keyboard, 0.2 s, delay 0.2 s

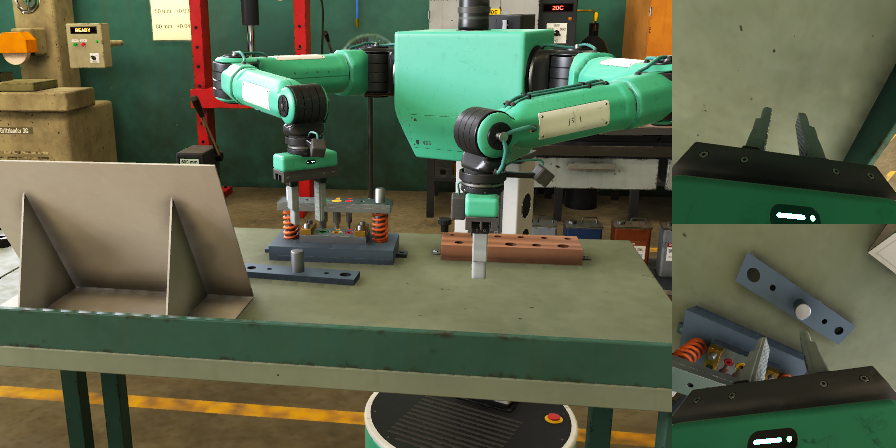R -59 364 1367, 1 100 0, -89 1 -46, 40. L 215 380 1105, 0 100 0, -18 0 -98, 32. Base. Camera 474, 0 27 96, 100 2 0

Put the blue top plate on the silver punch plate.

R> a2 f10 s4 e2
